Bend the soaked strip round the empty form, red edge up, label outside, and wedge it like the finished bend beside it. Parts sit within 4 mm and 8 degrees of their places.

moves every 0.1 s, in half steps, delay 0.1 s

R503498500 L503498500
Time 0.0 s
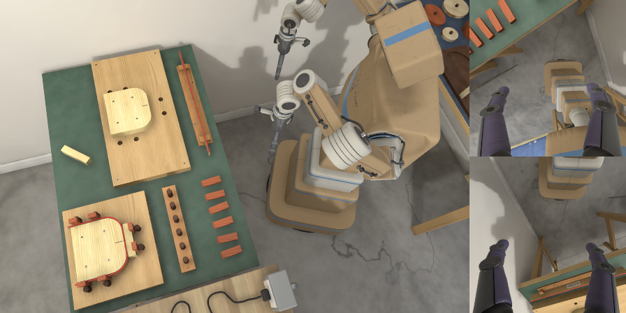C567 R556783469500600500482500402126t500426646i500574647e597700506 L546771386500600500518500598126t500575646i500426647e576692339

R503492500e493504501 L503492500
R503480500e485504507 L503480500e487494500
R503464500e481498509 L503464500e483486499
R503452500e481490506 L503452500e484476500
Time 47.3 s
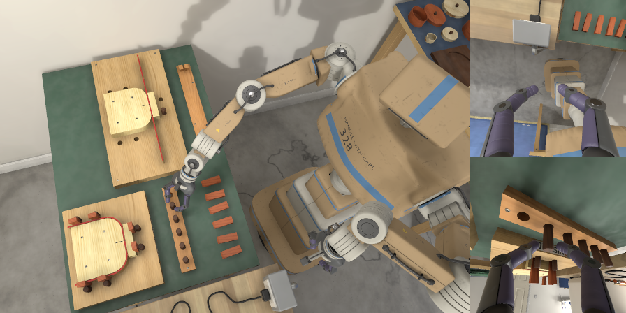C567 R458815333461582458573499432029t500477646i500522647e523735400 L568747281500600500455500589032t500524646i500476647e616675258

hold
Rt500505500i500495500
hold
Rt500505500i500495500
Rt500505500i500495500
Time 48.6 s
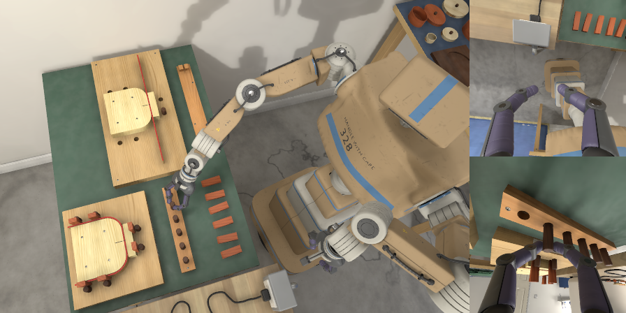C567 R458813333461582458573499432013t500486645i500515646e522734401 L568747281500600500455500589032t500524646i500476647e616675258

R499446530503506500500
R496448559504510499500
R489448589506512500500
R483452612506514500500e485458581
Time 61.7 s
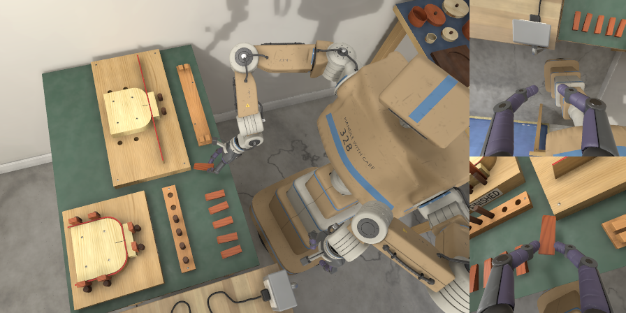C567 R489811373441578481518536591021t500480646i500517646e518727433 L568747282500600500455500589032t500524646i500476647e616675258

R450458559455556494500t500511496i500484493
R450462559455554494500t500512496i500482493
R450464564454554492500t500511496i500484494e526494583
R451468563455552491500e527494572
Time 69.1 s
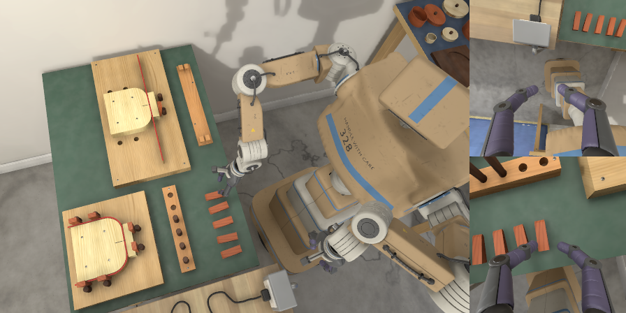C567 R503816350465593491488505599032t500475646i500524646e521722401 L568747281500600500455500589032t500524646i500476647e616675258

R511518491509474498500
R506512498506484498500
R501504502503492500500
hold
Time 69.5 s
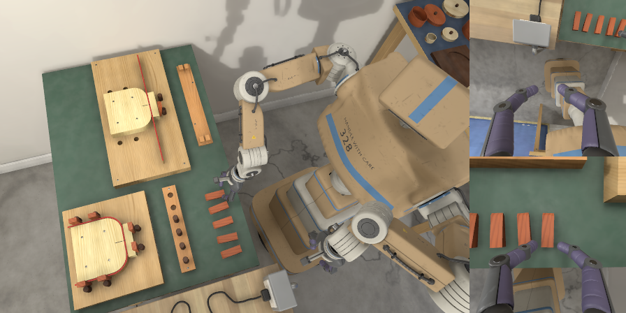C567 R504819348467594492474500597032t500475646i500524646e522723399 L568747281500600500455500589032t500524646i500476647e616675258

hold
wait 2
R500520500
R497542500499502498500
R497542500
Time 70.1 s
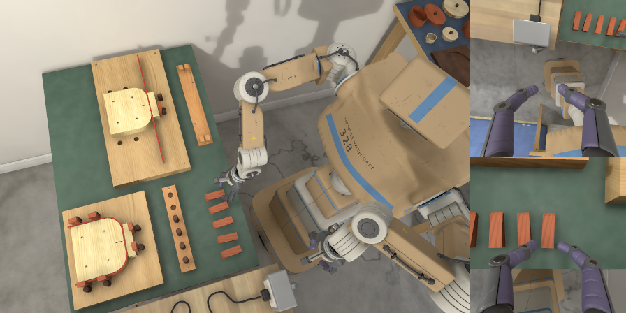C567 R504821348467594491474500597032t500475646i500524646e522724398 L568747281500600500455500589032t500524646i500476647e616675258

R498528501
R500512503
hold
R501498502
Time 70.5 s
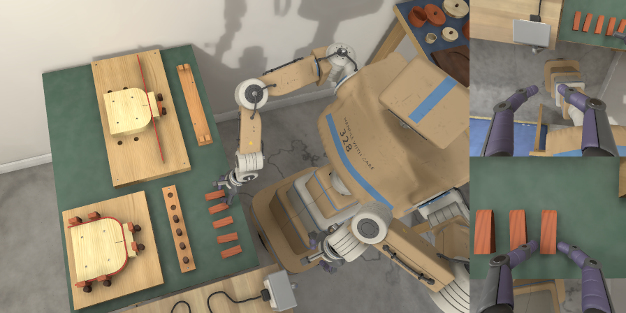C567 R503828348468594491475500597032t500476646i500524646e523729398 L568747281500600500455500589032t500524646i500476647e616675258

hold
Rt500504500i500496500
hold
Rt500505500i500496500
Rt500505500i500496500
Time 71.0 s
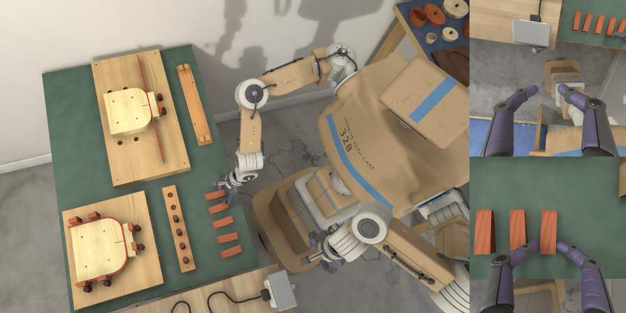C567 R503828348468594491475500597027t500478646i500521646e523729398 L568747281500600500455500589032t500524646i500476647e616675258

Ri500496500
Rt500504499i500493498
Rt500513494i500479491
Rt500522489i500467483
R501496502
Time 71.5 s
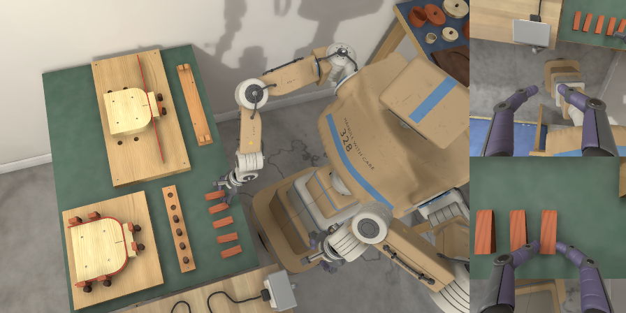C567 R503828348468594491475500597021t500481646i500519646e523729398 L568747281500600500455500589032t500524646i500476647e616675258

R501476504497506503500t500515494i500477490
R498454510493516504500t500509497i500484495
R487446527484534506500i500484494
R474446543475548508500
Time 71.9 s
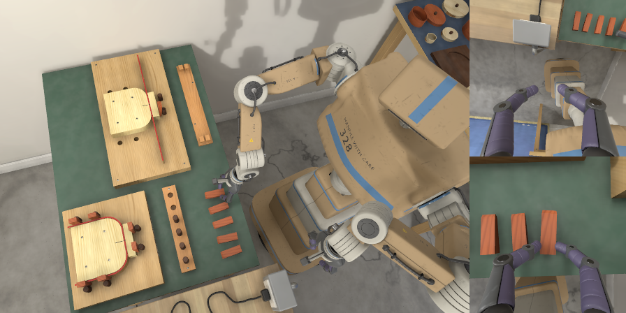C567 R502823349466593491480503598021t500482645i500519646e522727400 L568747281500600500455500589032t500524646i500476647e616675258

R463448561471556509500t500511496i500482493
R453444575465562509500t500514494i500479491
R447442585462564509500t500516493i500475489
R445442590460562508500t500519492i500472487e496478609
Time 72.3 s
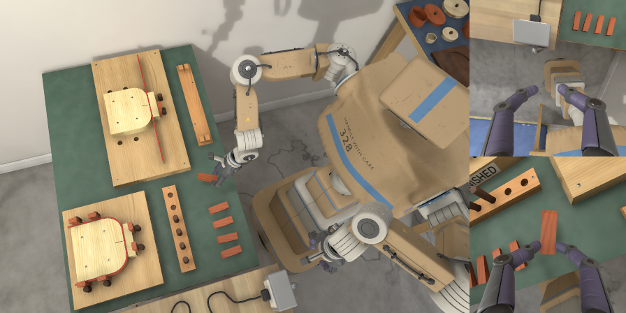C567 R493810363454588486525527593021t500482645i500519646e517722422 L568747281500600500455500589032t500524646i500476647e616675258

R445444590458560507500t500521490i500469484
R444446591456560507500t500523489i500466482
R444448591456558507500
R444450591454554505500t500517492i500473487
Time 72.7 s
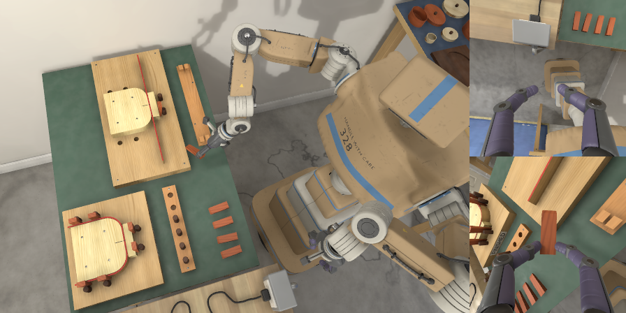C567 R481800380444581483556552565020t500482645i500518646e519719441 L568747282500600500455500589032t500524646i500476647e616675258

R442454592451552505500t500514494i500477490
R441456591449552505500t500509497i500484494
R444462588449550505500t500512495i500481492
R444466588446548504500t500510496i500484494
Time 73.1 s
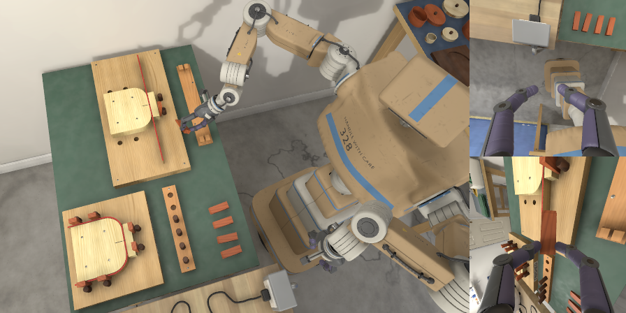C567 R466789403433571479571570509021t500481645i500518646e532722470 L568747282500600500455500589032t500524646i500476647e616675258

R444470588443546504500t500513495i500481492
R445476587443544504500t500515494i500477490
R447484585442542503500t500518493i500474488
R449492581440540501500t500520491i500471486
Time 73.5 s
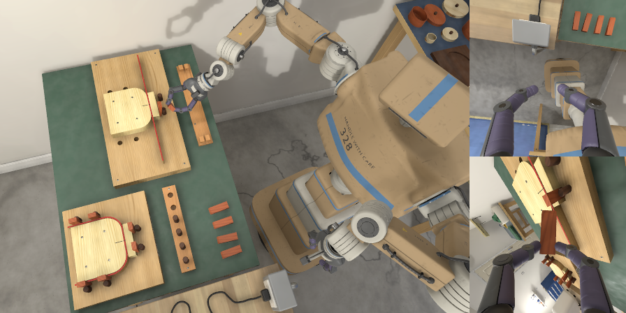C567 R454784420424561477565565461021t500481645i500518646e541724479 L568747282500600500455500589032t500524646i500476647e616675258

R450502580438540501500t500522489i500468483
R455514573439536503500t500523489i500466482
R460526564439532503500
R466536556440530501500
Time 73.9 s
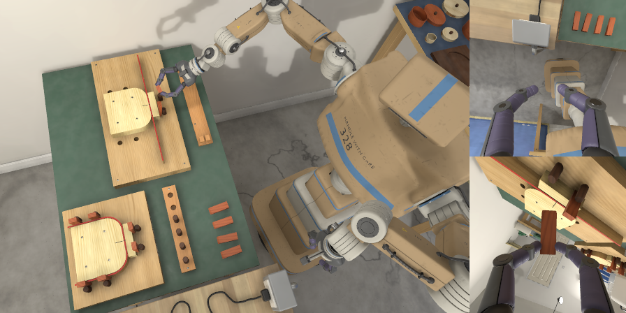C567 R443785437417550475547538420020t500482645i500518646e545726482 L568747282500600500455500589032t500524646i500476647e616675258

R479538537450524501500
R489536520462516501500e478526477
R497530508476510500500t500520491i500469484e479520479
R500520500490504501500t500514494i500477490e486514483
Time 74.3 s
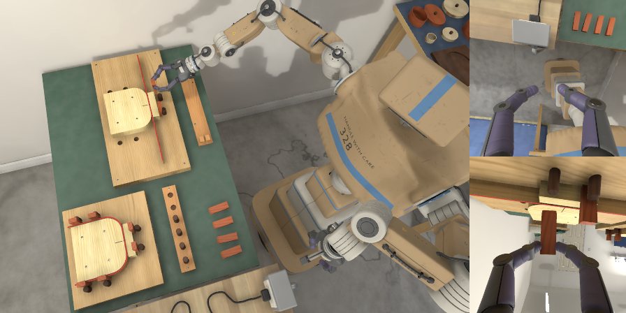C567 R436794447412539473531502405020t500482645i500518646e541732478 L568747282500600500455500589032t500524646i500476647e616675258

R503510497t500509497i500484494
hold
R504498499500502500500
Ri500485494
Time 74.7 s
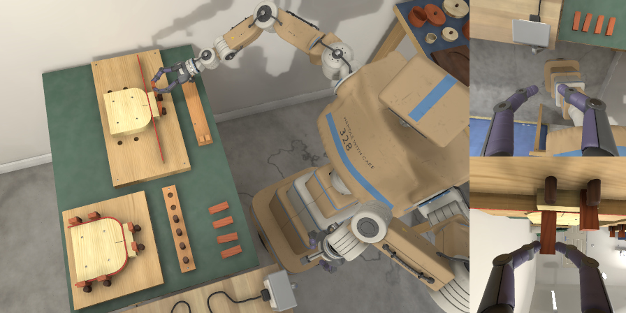C567 R436796446412539473530500405021t500481645i500518646e541733477 L568747282500600500455500589032t500524646i500476647e616675258

hold
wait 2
R502494499
hold
hold
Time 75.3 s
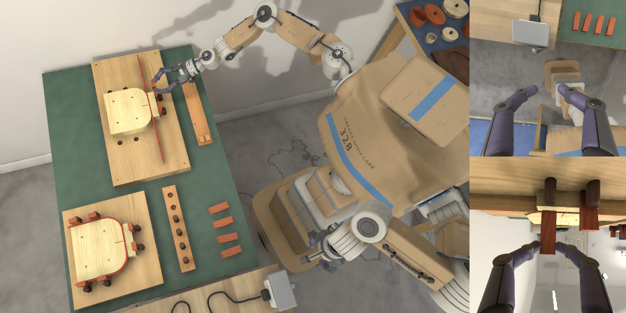C567 R436797446412539473529500404021t500481645i500518646e541733477 L568747282500600500455500589032t500524646i500476647e616675258

hold
R503506497
R503518497502502499500
R504524499
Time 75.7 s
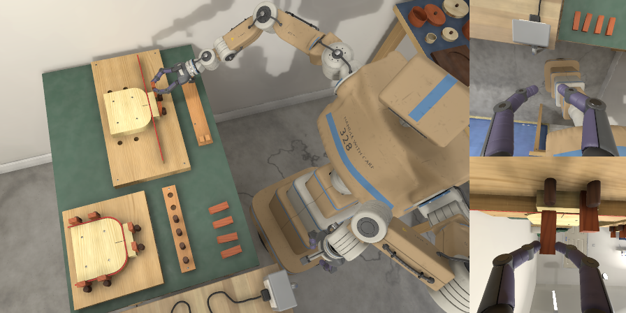C567 R436798446412539473529500404021t500481645i500518646e540734477 L568747282500600500455500589032t500524646i500476647e616675258

R504522499502500499500
R504524499
R503524497
R503520497
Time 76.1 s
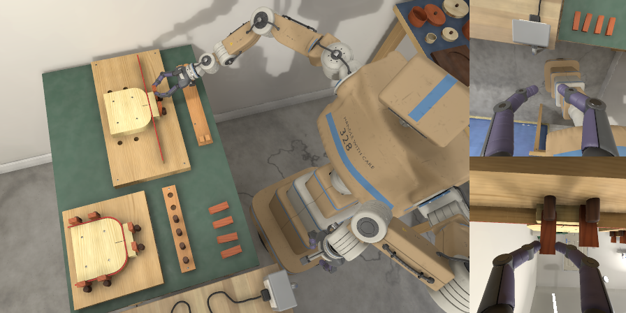C567 R436804446412540474529501404021t500481645i500518646e539737475 L568747282500600500455500589032t500524646i500476647e616675258

R503516497
hold
R504500499
Rt500513495i500481493
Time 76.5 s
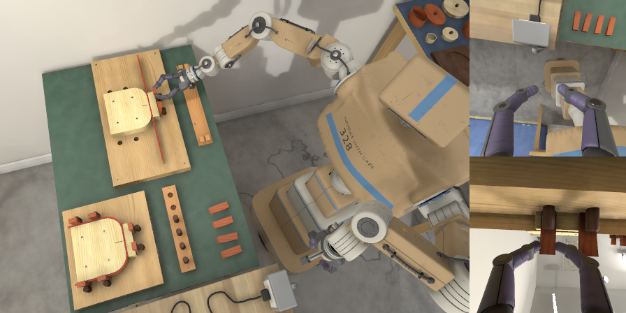C567 R436807446412540474529501404021t500481645i500518646e538739473 L568747282500600500455500589032t500524646i500476647e616675258

R503500500t500516494i500478491
Rt500518492i500474488
R503496500500500500500t500520491i500471486
hold
R503496497
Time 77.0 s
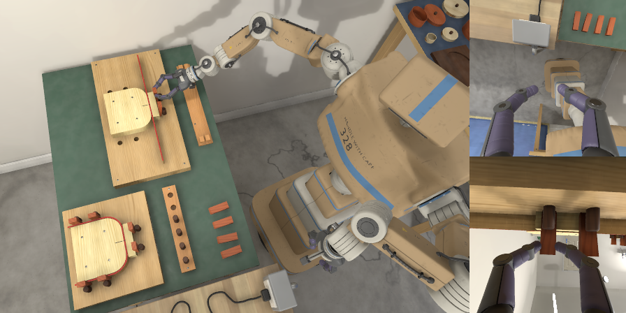C567 R436807446412540474528500404020t500482645i500518646e538739472 L568747282500600500455500589032t500524646i500476647e616675258

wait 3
Rt500515494i500477490
Rt500505498i500492497
Rt500499500i500501500
Rt500497500i500503500
Ri500503500
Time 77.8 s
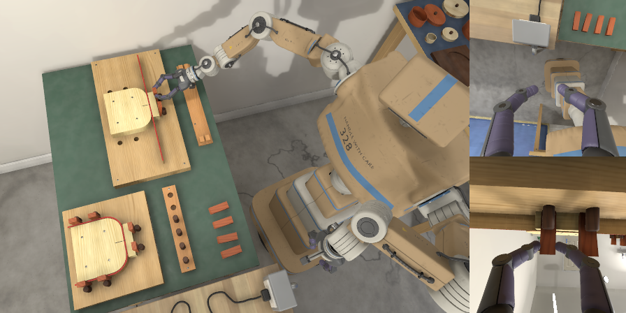C567 R436807446412540474529500404024t500479645i500520646e538739473 L568747282500600500455500589032t500524646i500476647e616675258

R503496500
R503492500t500499500
R504470499t500498500i500501500
R504446499i500502501
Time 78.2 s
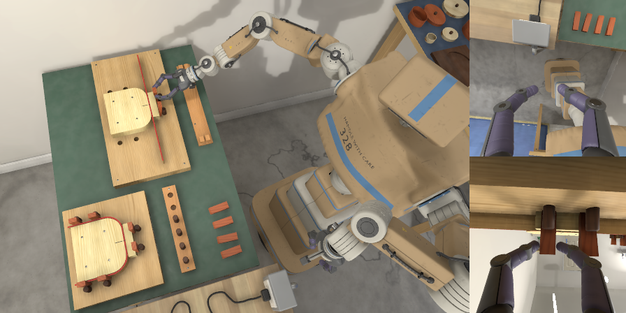C567 R436805446412540474529500404028t500478645i500522646e538738474 L567747282500600500455500589032t500524646i500476647e616675258

R503434500t500498501
R503438500
R502450499
R503466497
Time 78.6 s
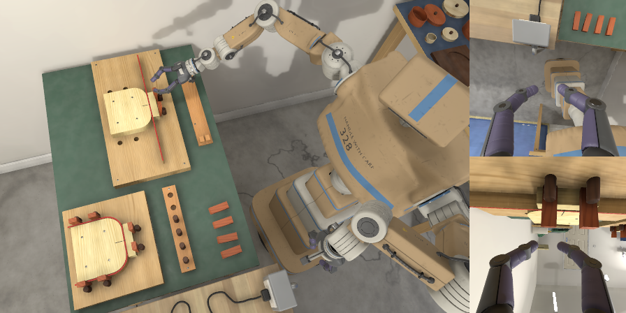C567 R436793446412540474528501404032t500476646i500524647e542732479 L568747282500600500455500589032t500524646i500476647e616675258

R504480499
R503490500
hold
hold
